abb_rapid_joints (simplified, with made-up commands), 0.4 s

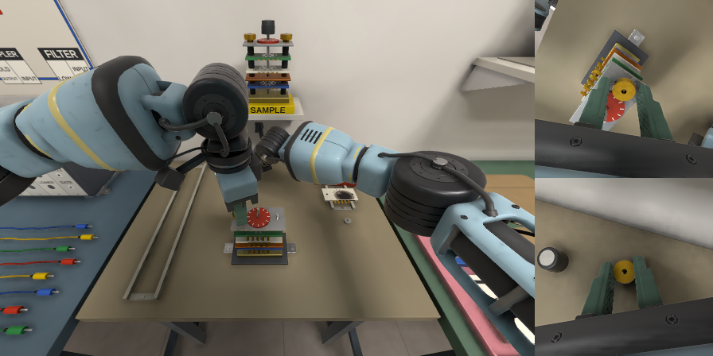R joints 117 1 -101 52 -106 43 30, 734 51 20, 55 32 -77, 51 -86 1, 22. L joints 127 23 -81 108 -81 98 -162, 443 56 149, 0 0 -100, 92 39 0, 31. Torso joints 348. Base. Head 0 43. Camera 217 0 444, 73 0 -68, 0 -100 0
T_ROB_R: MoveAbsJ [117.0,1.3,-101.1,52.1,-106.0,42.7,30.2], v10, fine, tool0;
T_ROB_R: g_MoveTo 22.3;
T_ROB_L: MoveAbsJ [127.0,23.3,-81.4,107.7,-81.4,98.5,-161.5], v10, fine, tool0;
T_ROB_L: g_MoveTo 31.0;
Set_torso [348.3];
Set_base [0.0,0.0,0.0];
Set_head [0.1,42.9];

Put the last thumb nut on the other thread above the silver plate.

T_ROB_R: MoveAbsJ [116.9,1.2,-101.1,52.0,-106.0,42.7,30.1], v10, fine, tool0;
T_ROB_R: g_MoveTo 0.0;
T_ROB_L: MoveAbsJ [127.0,23.4,-81.8,107.9,-81.6,98.1,-154.8], v10, fine, tool0;
